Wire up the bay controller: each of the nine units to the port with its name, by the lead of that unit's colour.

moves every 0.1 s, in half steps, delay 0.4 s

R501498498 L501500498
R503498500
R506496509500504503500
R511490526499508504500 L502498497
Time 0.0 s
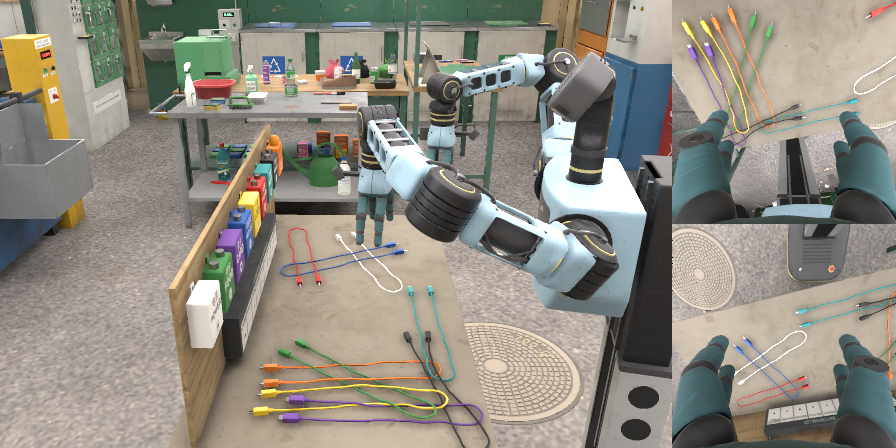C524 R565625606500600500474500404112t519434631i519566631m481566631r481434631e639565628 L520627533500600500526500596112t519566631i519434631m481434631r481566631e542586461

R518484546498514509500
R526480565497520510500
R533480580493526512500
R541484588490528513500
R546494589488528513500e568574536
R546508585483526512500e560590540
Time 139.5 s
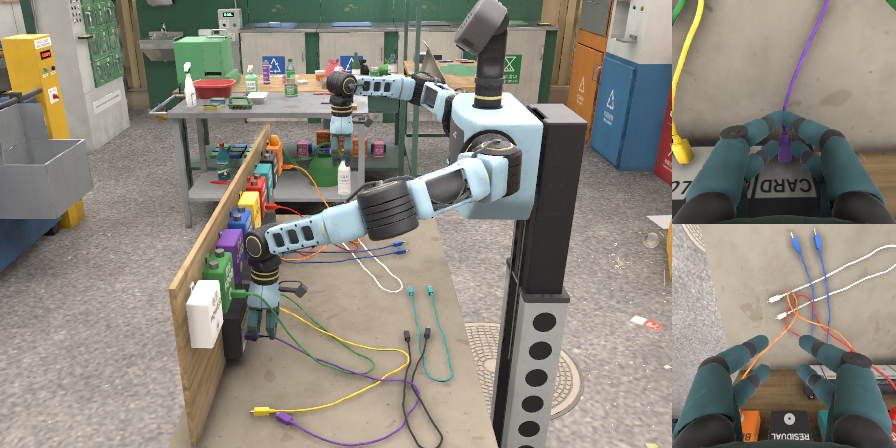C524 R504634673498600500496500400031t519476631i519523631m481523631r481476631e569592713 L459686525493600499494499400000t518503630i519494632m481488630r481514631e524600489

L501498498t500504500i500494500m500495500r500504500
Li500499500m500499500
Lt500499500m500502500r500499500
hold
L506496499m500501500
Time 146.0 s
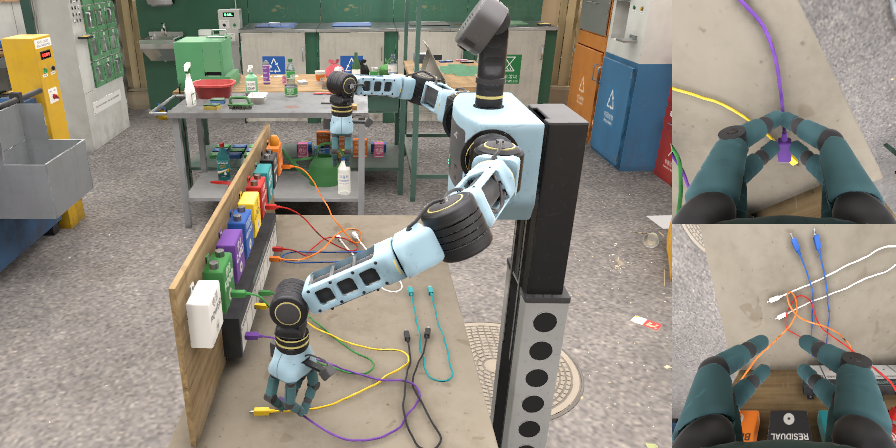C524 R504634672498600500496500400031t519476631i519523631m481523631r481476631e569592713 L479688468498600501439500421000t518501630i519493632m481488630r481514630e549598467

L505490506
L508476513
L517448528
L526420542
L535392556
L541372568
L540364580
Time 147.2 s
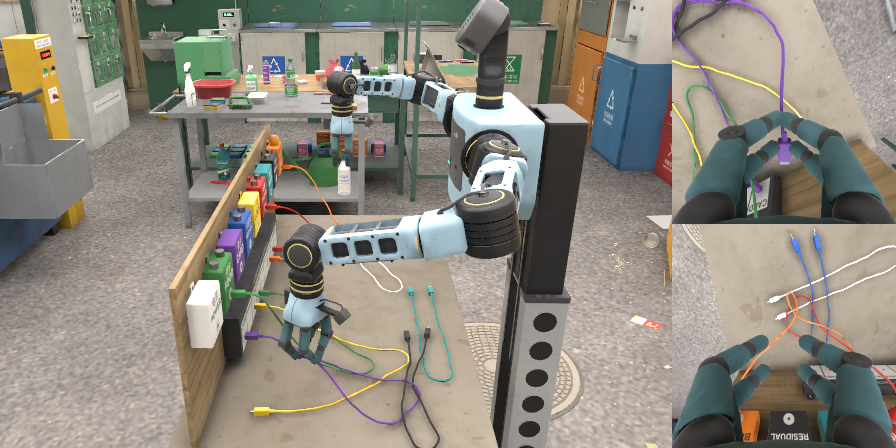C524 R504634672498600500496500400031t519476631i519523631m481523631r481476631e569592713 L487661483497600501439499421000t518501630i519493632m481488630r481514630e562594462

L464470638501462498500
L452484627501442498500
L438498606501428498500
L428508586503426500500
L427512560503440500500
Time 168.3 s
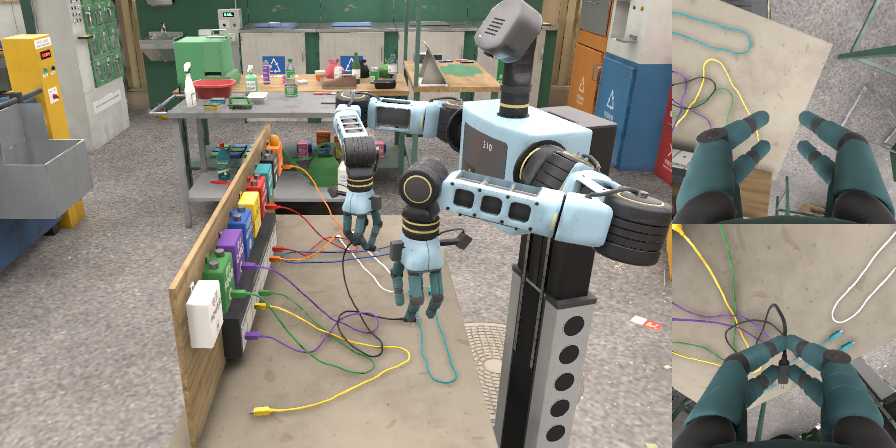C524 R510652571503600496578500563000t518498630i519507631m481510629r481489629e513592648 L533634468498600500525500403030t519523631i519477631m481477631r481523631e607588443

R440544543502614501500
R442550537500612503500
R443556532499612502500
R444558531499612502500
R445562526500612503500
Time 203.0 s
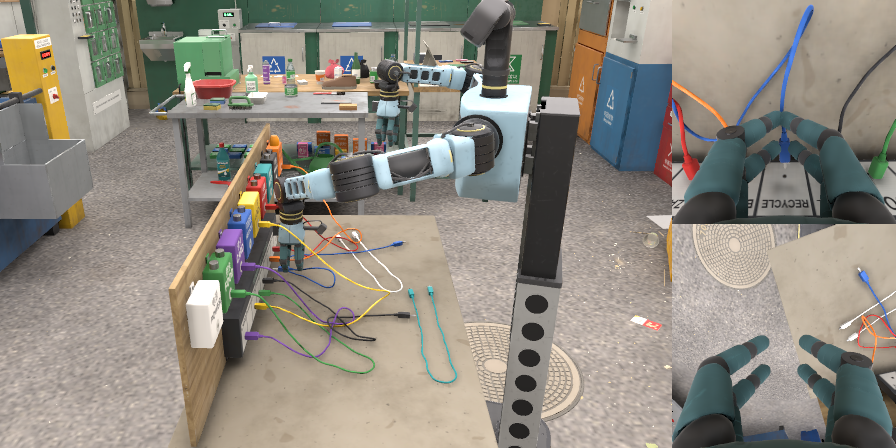C524 R542634724498600501468500405030t518477631i519524631m481523631r481476631e616592744 L470686602499600500493500400000t519501630i519492631m481490630r481512630e510603542

L483508502
L484504501
L484500501
L486498499
L488498499
L491500498
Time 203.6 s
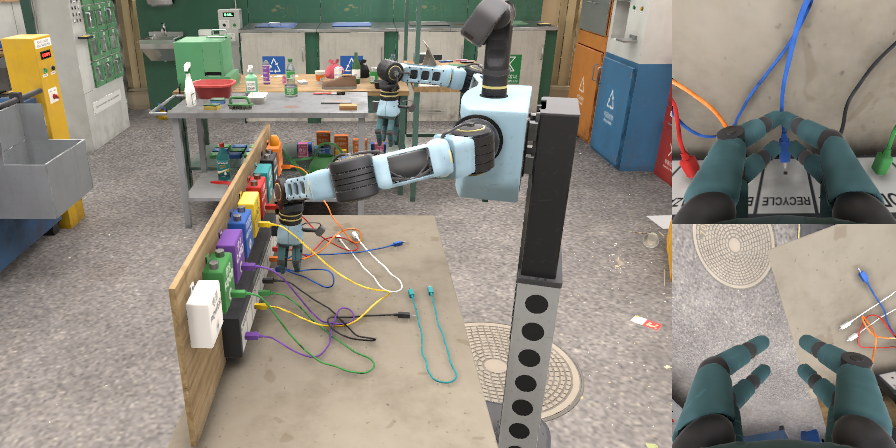C524 R542634724498600501468500405030t518477631i519524631m481523631r481476631e616592744 L468687603495600500492500400000t519501630i519492631m481490630r481512630e510604543

L490500500
L490500500
L490498500
L487498500
L487500500
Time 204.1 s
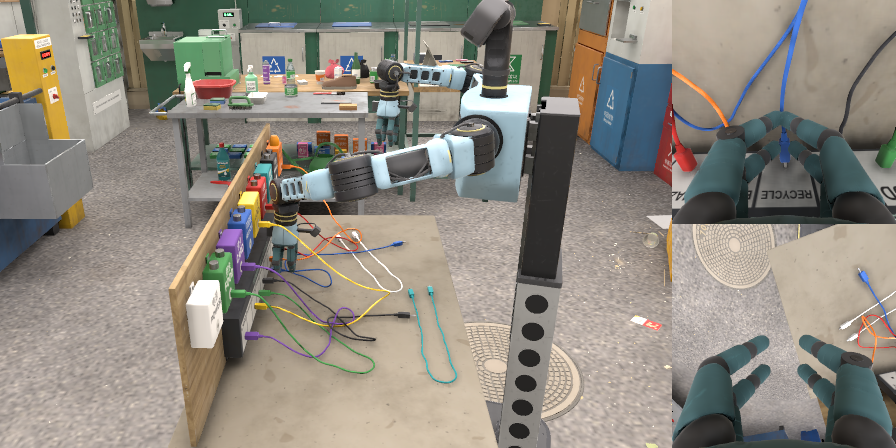C524 R542634724498600501468500405030t518477631i519524631m481523631r481476631e616592744 L465687603495600500492500400000t519501630i519492631m481490630r481512630e510604544

L484500501
L483500500500502503500
L480500500
L477500500
L476502502
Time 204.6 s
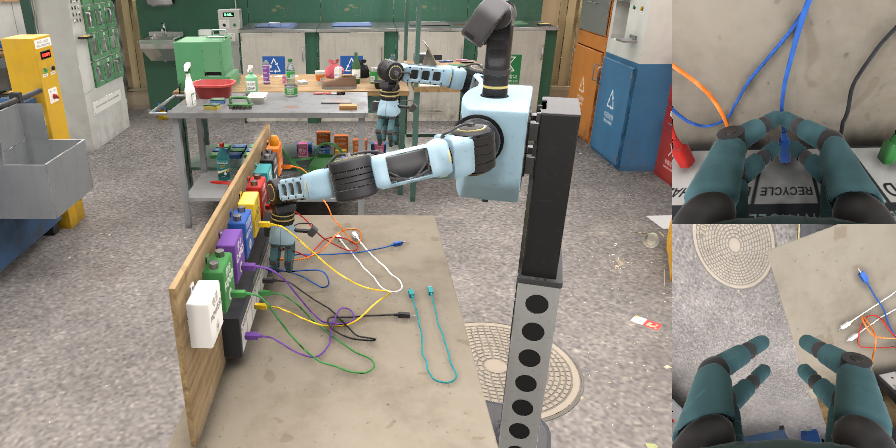C524 R542634724498600501468500405030t518477631i519524631m481523631r481476631e616592744 L463687603495600500492500400000t519501630i519492631m481490630r481512630e509605546

hold
hold
L486502502
L490502500
L492502501
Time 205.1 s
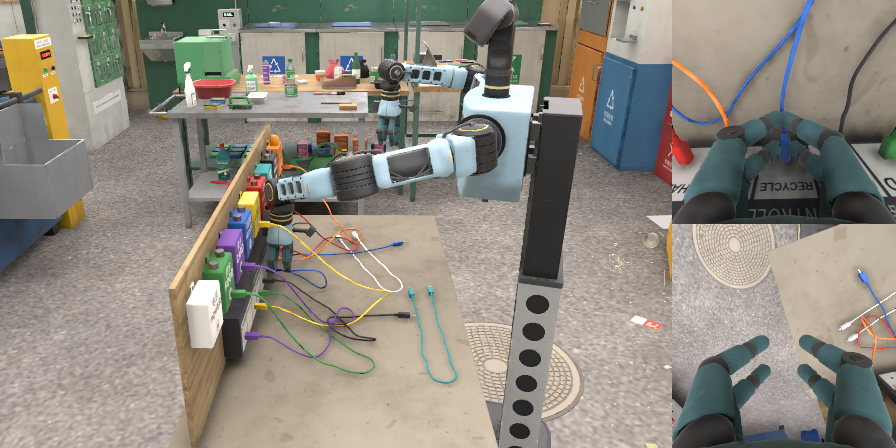C524 R543634724497600501468500405030t518477631i519524631m481523631r481476631e616592744 L462687603494600500492500400000t519501630i519492631m481490630r481512630e509605547

hold
hold
hold
L497502500
L502502501
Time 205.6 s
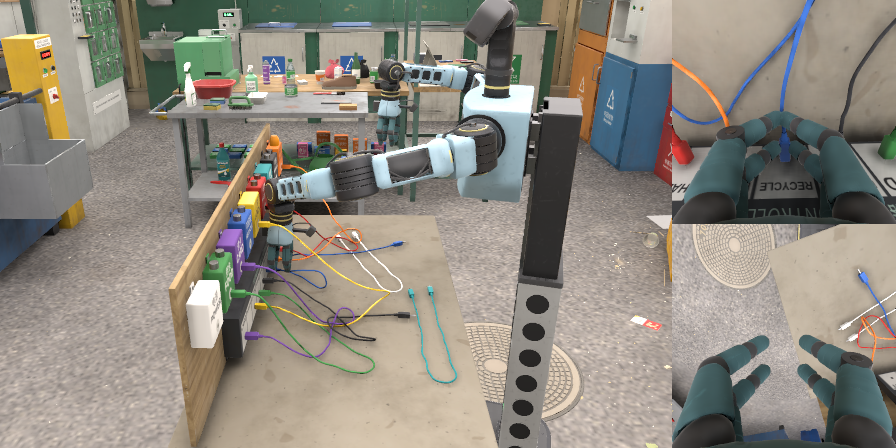C524 R542634724498600501468500405030t518477631i519524631m481523631r481476631e616592744 L462687603494600500492500400000t519501630i519492631m481490630r481512630e509605547

L503502500
hold
hold
L502502501
hold
hold
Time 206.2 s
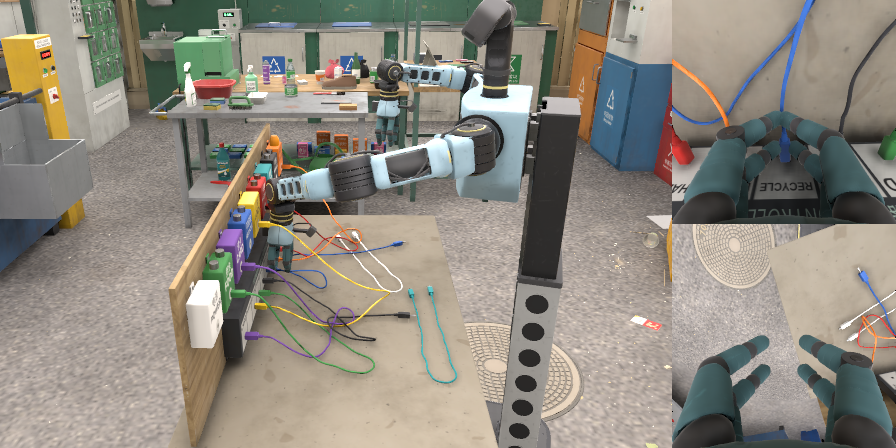C524 R542635724498600501468500405030t518477631i519524631m481523631r481476631e616592744 L462687603494600500492500400000t519501630i519492631m481490630r481512630e509605546

Lt500470475i500545455m500543461r500455460
Lt500488490i500528479m500526482r500472482
Lt500513500i500497497m500498499r500500498
Lt500521502i500484500m500487501r500511501
Lt500522502i500482501m500485502r500512501
Lt500513501i500485502m500487502r500511501
Lt500504501i500494501m500495501r500504501
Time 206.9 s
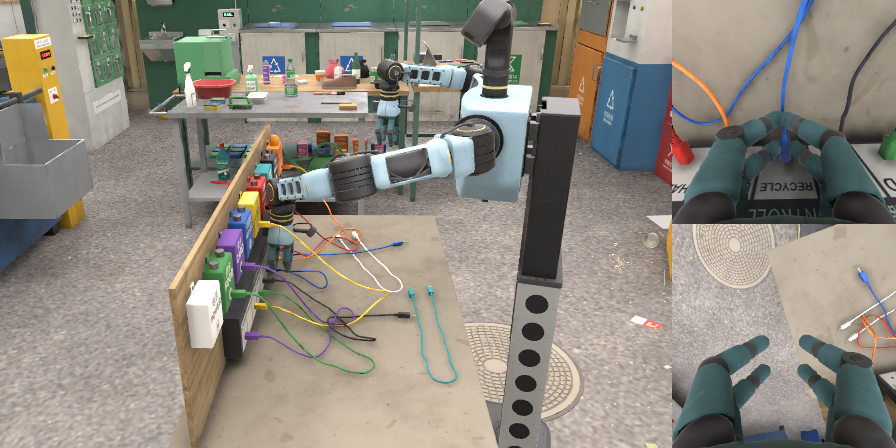C524 R542634724498600501468500405030t518477631i519524631m481523631r481476631e616592744 L462687603494600500492500400000t519505629i519493630m481490629r481513630e509605546

Lt500499500
Lm500501500r500499500
hold
L504496498
L506494499
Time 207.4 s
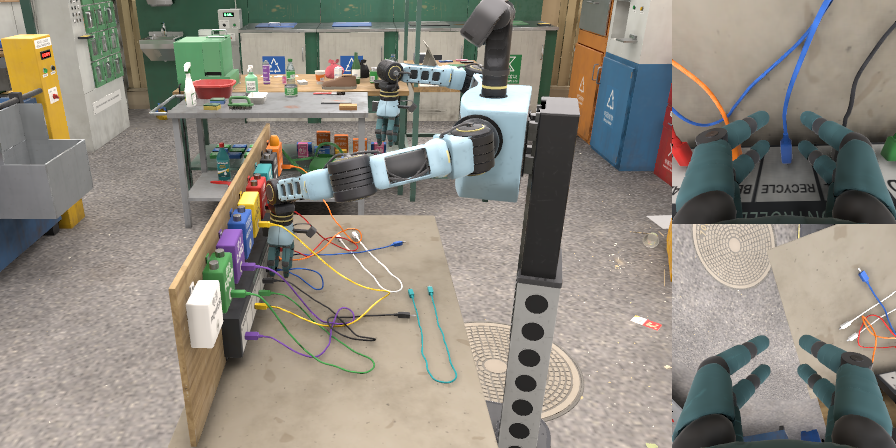C524 R542634724498600501468500405030t518477631i519524631m481523631r481476631e616592744 L462687603494600500491500400031t519523631i519476631m481476631r481524631e509605546

L512488497
L524482495
L536468492
L544454491e508470466
L546434489
L541418488
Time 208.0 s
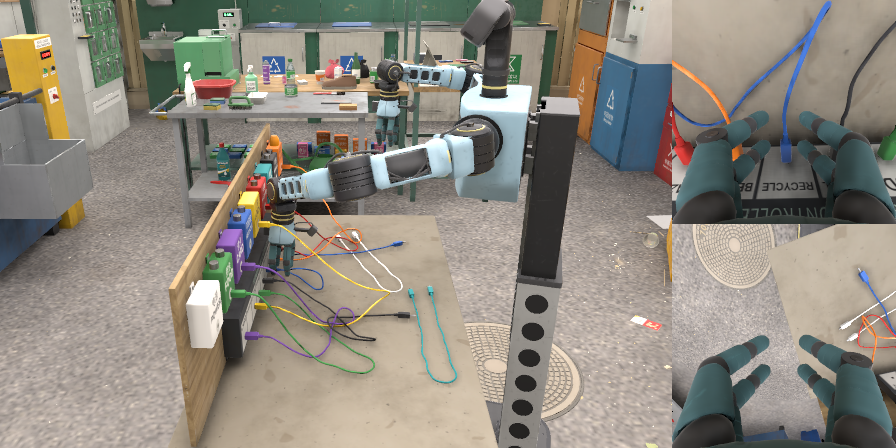C524 R542635724498600501468500405030t518477631i519524631m481523631r481476631e616592744 L464686603494600500491500400031t519523631i519476631m481477631r481523631e510604544

L536402492
L535392496
L546398505
L569416514
L592438524500506497500
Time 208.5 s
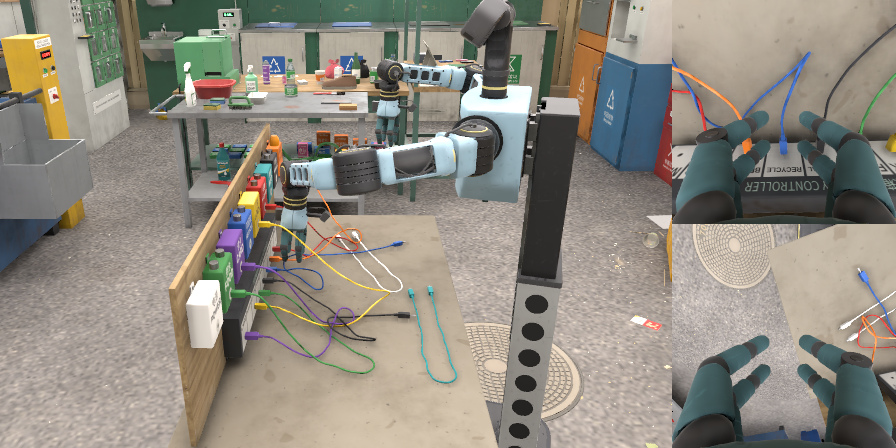C524 R542634724498600501468500405030t518477631i519524631m481523631r481476631e616592744 L473671601493600501492500400031t519523631i519476631m481477631r481523631e512596536

L609454534500516497500
L612466541500534497500e496478512
L605474546498556499500
L595490554498578499500
L586514562498596496500
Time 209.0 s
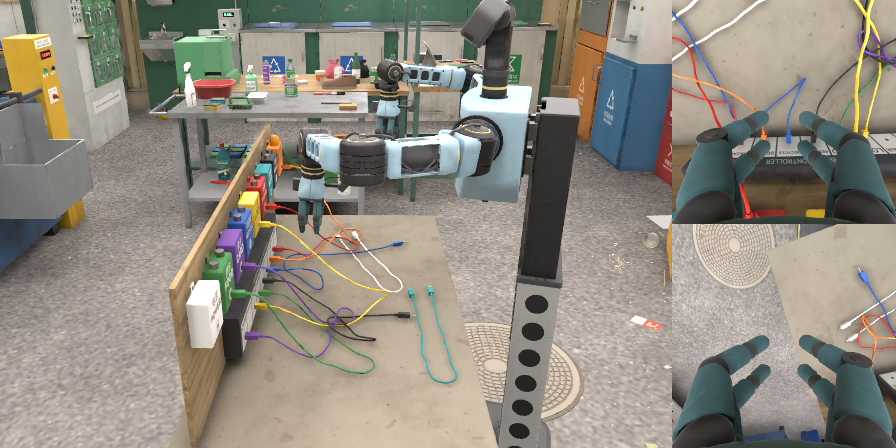C524 R542634724498600501468500405030t518477631i519524631m481523631r481476631e616592744 L488654605493600501488500401031t519523631i519476631m481477631r481523631e514590532

L583536570498606496500
L581554576498610496500
L580562580500610497500e476522592
L580564583500610497500
L578564586500610500500
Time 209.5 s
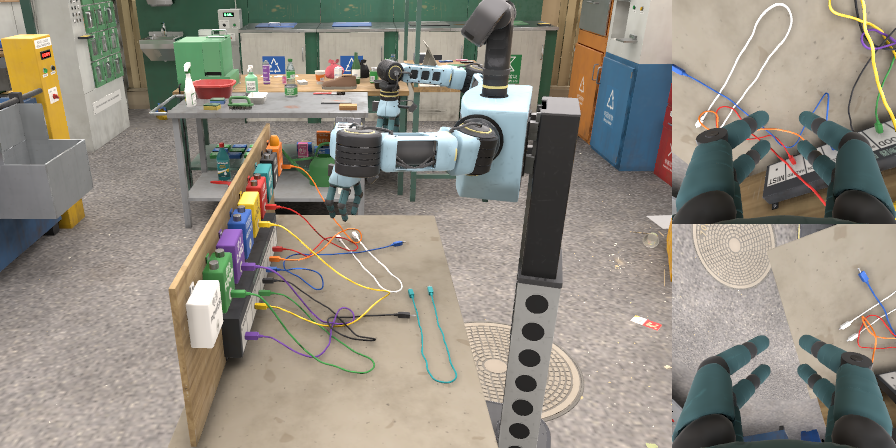C524 R542634724498600501468500405030t518477631i519524631m481523631r481476631e616592744 L508654618496600503436499423031t519523631i519476631m481477631r481523631e511589540

L578564589500610500500
L578566593500610500500
L576566595500610500500
L572568591500608500500
L565570584503608500500
